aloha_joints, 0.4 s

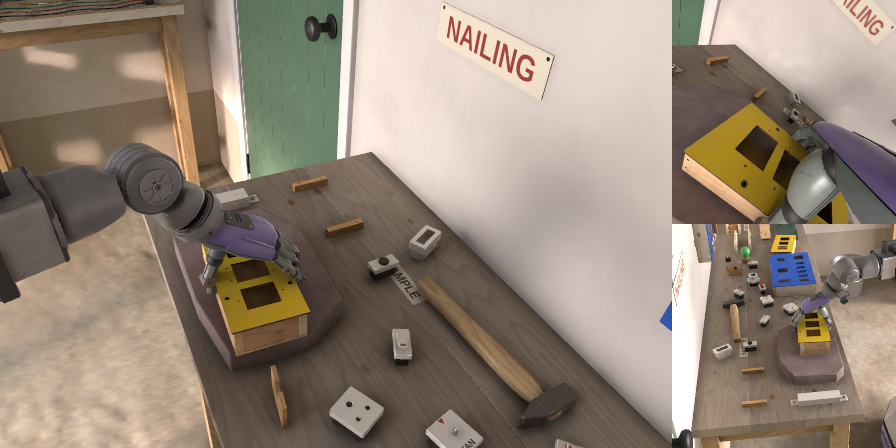R joints -14 91 32 -12 -55 21, 661 129 71, 0 0 -100, 100 -6 0, 93, tips 15 -8 121, 21 107 116, 4 101 123, -12 109 117, -28 103 97. Torso joints 586. Base. Camera 502 -407 601, 37 69 -62, 89 -45 3
[-0.236, 1.582, 0.032, -0.214, -0.966, 0.366, 1.00, 0.015, -0.008, 0.121, 0.021, 0.107, 0.116, 0.004, 0.101, 0.123, -0.012, 0.109, 0.117, -0.028, 0.103, 0.097, 0.586, 0.000, 0.000, 0.000]

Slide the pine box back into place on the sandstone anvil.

[-0.236, 1.581, 0.032, -0.214, -0.964, 0.367, 0.86, 0.016, 0.025, 0.122, 0.020, 0.093, 0.120, 0.004, 0.090, 0.124, -0.012, 0.106, 0.118, -0.028, 0.100, 0.099, 0.586, 0.000, 0.000, 0.000]
